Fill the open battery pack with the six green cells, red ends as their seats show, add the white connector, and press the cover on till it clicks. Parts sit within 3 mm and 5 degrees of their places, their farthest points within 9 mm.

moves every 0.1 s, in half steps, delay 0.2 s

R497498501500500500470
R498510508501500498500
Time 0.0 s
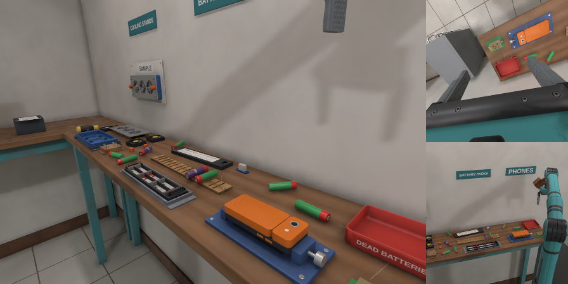C516 R538494303500600500449500586110

R498528522503498495500
R501558545506496490500
R503588569510496483500
R505614586513494480500
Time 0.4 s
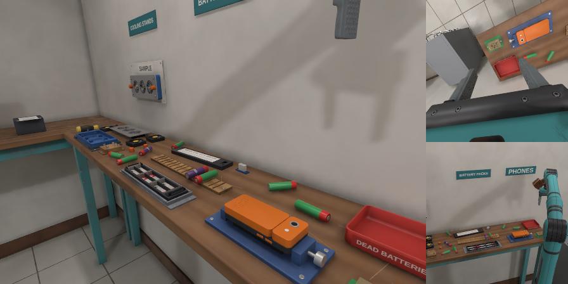C516 R539498306502600501449500586080

R505628595516494477500
R505634601515494476500
R506636605517494475500
R504636605517492475500
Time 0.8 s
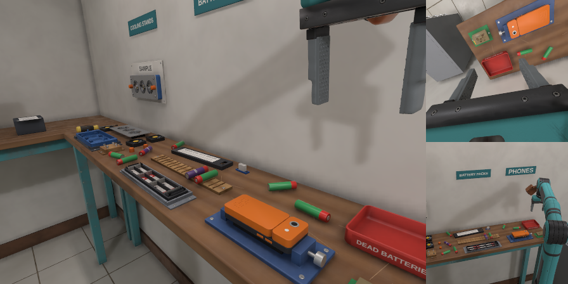C516 R540518320514599509446500584080

R505636605518492476500
R505634601516492476500
R504630597517494477500
R505612583515494480500
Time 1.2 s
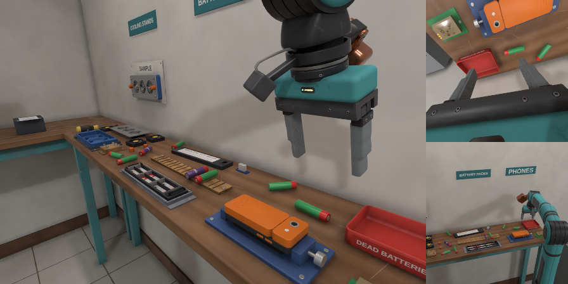C516 R541541338526595518442500582080

R503586565513496483500
R501554540
R500526522506498494500
hold
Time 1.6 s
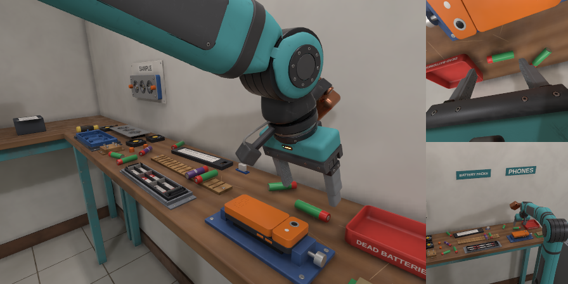C516 R542557350535590525440500580080

hold
hold
hold
hold
hold
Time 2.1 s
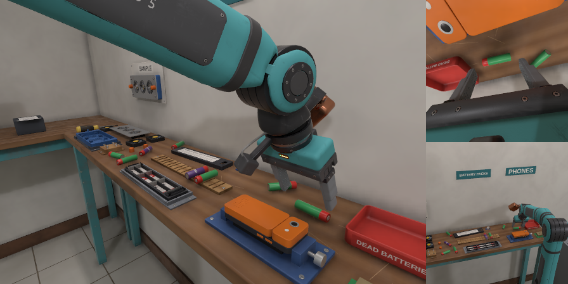C516 R542558350535590526440500580080

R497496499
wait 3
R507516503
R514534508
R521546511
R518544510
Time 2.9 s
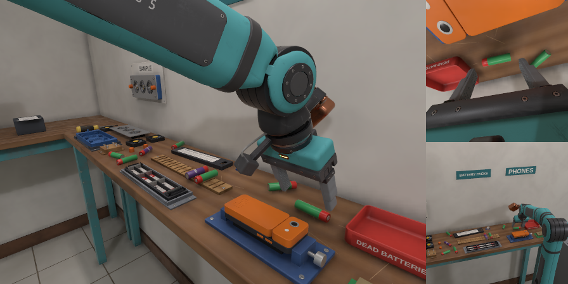C516 R543561351535590526440500580080

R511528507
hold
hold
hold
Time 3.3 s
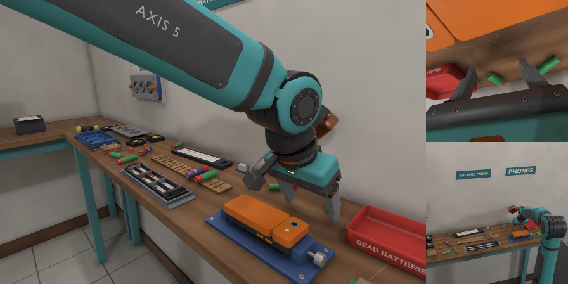C516 R546566353535590526440500580080

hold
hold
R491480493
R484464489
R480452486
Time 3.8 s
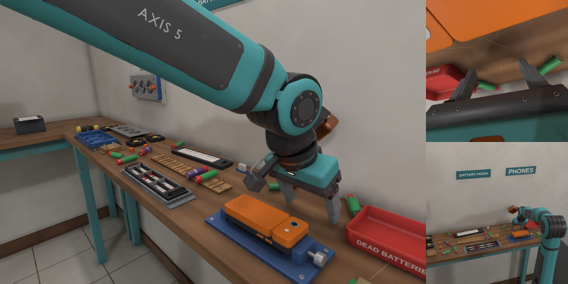C516 R545566352535590526440500580080

R480452486
R488466491
hold
hold
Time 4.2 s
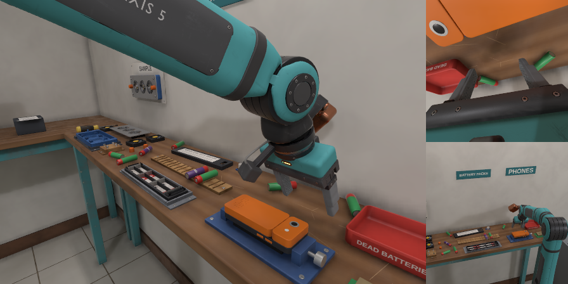C516 R542559350535590526440500580080

hold
R514494501500488496460
R533492504498476489460
R562492508497456483460
